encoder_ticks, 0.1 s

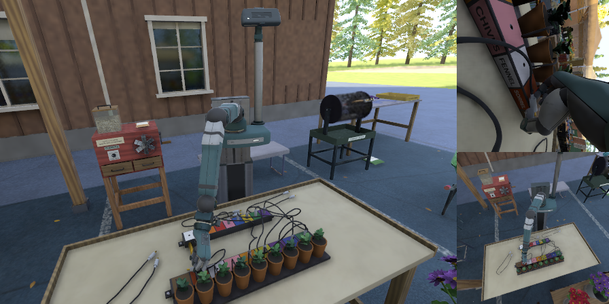R joints 21 76 72 -18 -47, 718 -262 35, 16 -53 -83, 97 26 2, 13, tips 17 26 106, 17 66 107, 7 43 73. Torso joints 792. Base. Camera 1317 -181 712, -93 10 -37, 13 99 -5
2282,2916,2872,1847,1514,13,17,26,106,17,66,107,7,43,73,792,0,0,2048

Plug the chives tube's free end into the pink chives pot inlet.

2282,2920,2864,1852,1515,0,19,43,99,20,50,99,7,43,70,792,0,0,2048
